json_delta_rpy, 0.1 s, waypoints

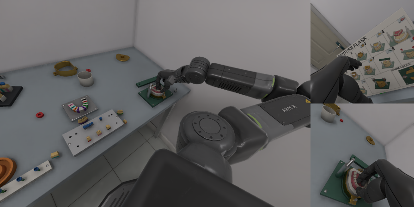R 280 -497 816, 7 -3 -100, 93 -36 8, 7, tips 14 34 124, 24 55 126, 7 56 126, -10 43 56, -22 42 51. L 396 364 969, 34 0 -94, -94 0 -34, 96, tips 15 12 123, 21 -106 124, 4 -106 125, -13 -107 122, -28 -104 102. Base. Head -60 43. Camera 150 -70 1203, 20 -63 -75, -84 -50 21

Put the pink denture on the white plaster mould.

{"right": {"position": {"x": -1.2, "y": -0.2, "z": -6.9}, "rotation": {"roll": 0.9, "pitch": 0.0, "yaw": -0.1}, "grip": 0.10, "thumb": {"thumb_x": 0.0, "thumb_y": -2.5, "thumb_z": -0.6}, "index": {"index_x": -0.2, "index_y": 0.2, "index_z": -0.9}, "middle": {"middle_x": -0.2, "middle_y": 0.2, "middle_z": -0.9}, "ring": {"ring_x": -0.4, "ring_y": -0.5, "ring_z": -0.2}, "little": {"little_x": 0.4, "little_y": 0.0, "little_z": -0.1}}, "left": {"position": {"x": 0.1, "y": -0.9, "z": 0.5}, "rotation": {"roll": -0.3, "pitch": 0.4, "yaw": -0.2}}, "base": {"forward": 0.4, "left": 0.5, "turn_left": 0.0}}
